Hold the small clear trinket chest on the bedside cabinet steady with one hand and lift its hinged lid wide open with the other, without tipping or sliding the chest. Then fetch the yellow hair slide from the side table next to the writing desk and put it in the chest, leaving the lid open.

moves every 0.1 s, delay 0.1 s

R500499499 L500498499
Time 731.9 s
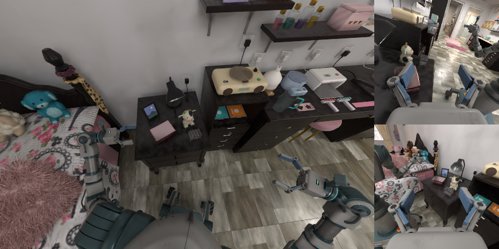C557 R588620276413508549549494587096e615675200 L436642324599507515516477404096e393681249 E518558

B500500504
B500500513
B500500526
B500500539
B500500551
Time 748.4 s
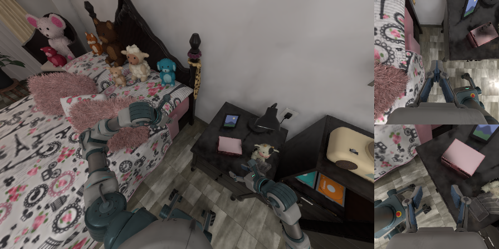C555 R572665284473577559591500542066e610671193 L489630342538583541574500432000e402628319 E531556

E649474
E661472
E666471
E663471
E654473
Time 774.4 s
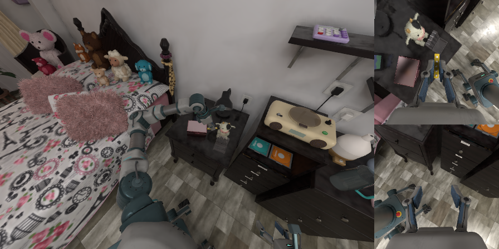C551 R588666247503576564600500496066e581673149 L541644359546588504508500400011e439625353 E557552

B507499496
hold
hold
hold
hold
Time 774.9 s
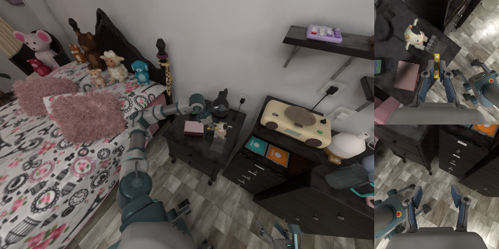C551 R588666247503576564600500496066e582673148 L541644359547588504508500400011e441625354 E557552

hold
hold
L500499499
L501503499500502500500
L503509498500505501500
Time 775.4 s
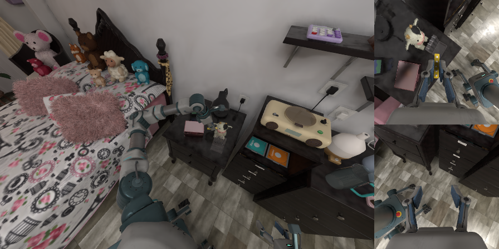C551 R588666247503577564600500496066e582673148 L541644359547588504508500400011e441625354 E557552

L506519498500509501500
L508528499501512501500
L509534499501515502500
L510536499501516502500
L510537499500516502500
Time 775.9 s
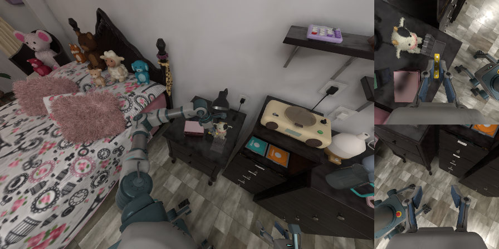C551 R588666247503577564600500496066e582673148 L545659359544590494486501401011e444630353 E557552

L510536498500515502500
L511534498501513502500
L511531497501510501500
L511527497501507501500
L509523497501505501500
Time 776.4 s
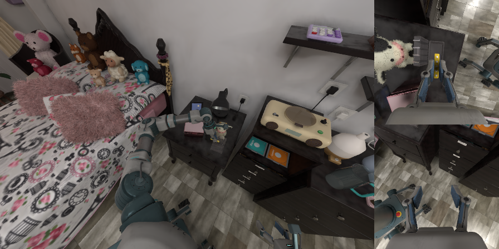C551 R588666247503577564600500496066e582673148 L551678358538591484462500407011e451638353 E557552

L507516497
L504509498500501500500
L502503499
hold
hold
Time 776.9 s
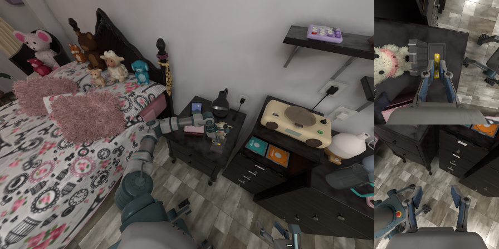C551 R588666247503577564600500496066e582673148 L554685358537591483459500409011e455642352 E557552

hold
L501501497
L504506496
L508511495
L510514494501499499500
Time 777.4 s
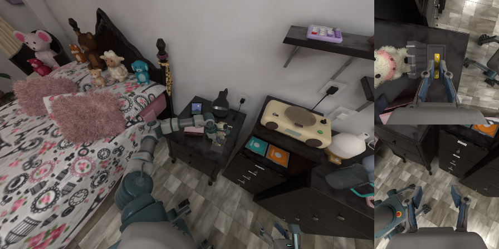C551 R588666247503577564600500496066e582673148 L556688357537591483459499409011e456643352 E557552

L507515495
L503515497
L501514499
L500514499
L500513499
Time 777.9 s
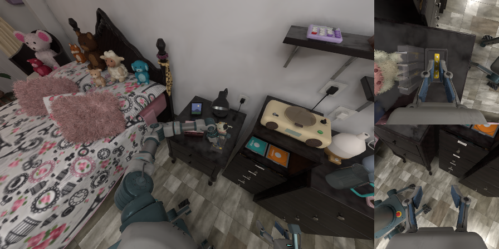C551 R588666247503577564600500496066e582673148 L558697356538591484460500408011e459647350 E557552

L500511498
L499508498
L499505499
L499502500
L500501500
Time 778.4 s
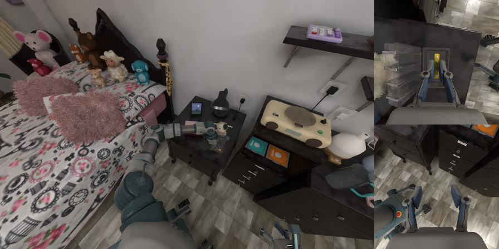C551 R588666247503577564600500496066e582673148 L559702356538591484460501408011e459649349 E557552

hold
hold
L500499499500500500500
hold
hold
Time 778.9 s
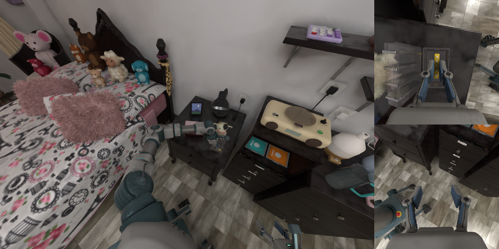C551 R588666247503577564600500496066e582673148 L559702356538591483460500409011e459649349 E557552

hold
L500498499
hold
hold
hold
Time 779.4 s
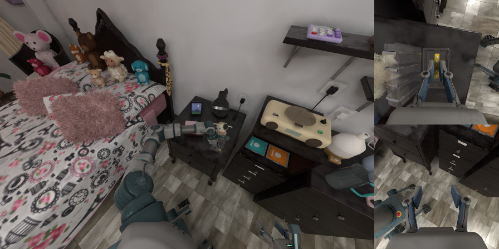C551 R588666247503577564600500496066e582673148 L559702356538591483460500409011e459649349 E557552

L499498499500500500510
L499498499500500500503
hold
hold
hold
